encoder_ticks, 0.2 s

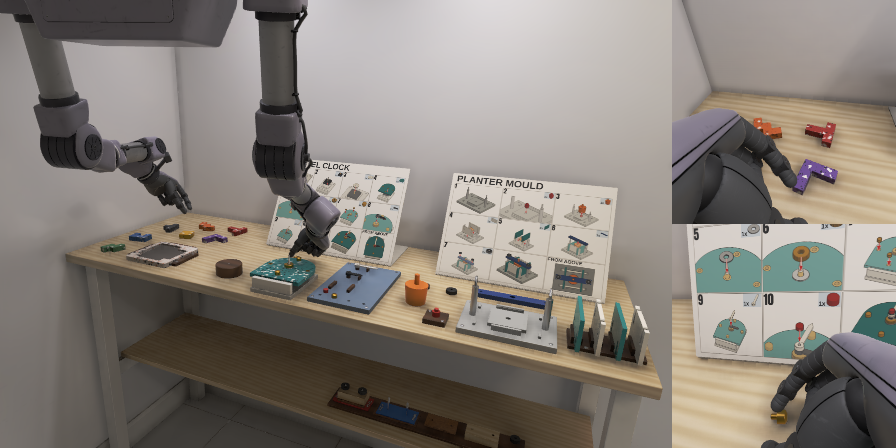R joints 7 -3 60 36 -28 7, 493 -147 34, 12 63 -77, 94 -32 -12, 13, tips 15 27 124, 22 66 125, 5 43 74, -11 40 66, -27 37 59. L joints 7 2 80 23 -48 16, 530 207 135, 5 -51 -86, -97 -24 8, 15, tips 15 -25 125, 22 -67 125, 5 -43 74, -11 -40 66, -27 -37 59. Torso joints 790. Base. Camera -785 -449 511, 95 14 -28, 15 -99 2
2125,2018,2726,2463,1735,2130,13,15,27,124,22,66,125,5,43,74,-11,40,66,-27,37,59,2125,2068,2957,2312,1500,2233,15,15,-25,125,22,-67,125,5,-43,74,-11,-40,66,-27,-37,59,790,0,0,2048

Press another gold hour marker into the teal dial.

2171,2025,2648,2513,1758,2081,13,15,27,124,22,66,125,5,43,74,-11,40,66,-27,37,60,2124,2068,2957,2312,1500,2233,14,14,-26,124,22,-67,126,5,-44,74,-11,-40,66,-27,-38,60,790,0,0,2048
